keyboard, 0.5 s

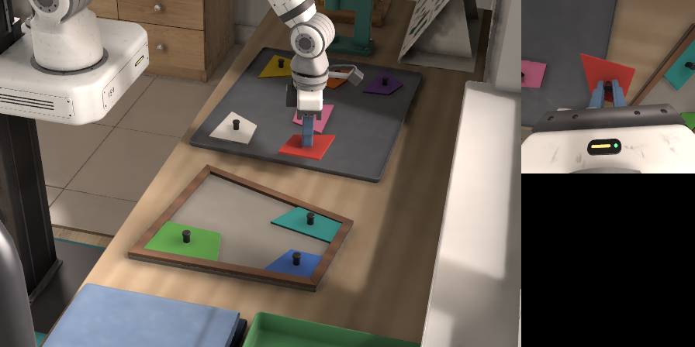R 107 898 1459, 1 100 0, -3 0 -100, 14. Base. Camera 984, 1 56 83, 100 -1 0

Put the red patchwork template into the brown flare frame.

> a74 s37 e41 x14
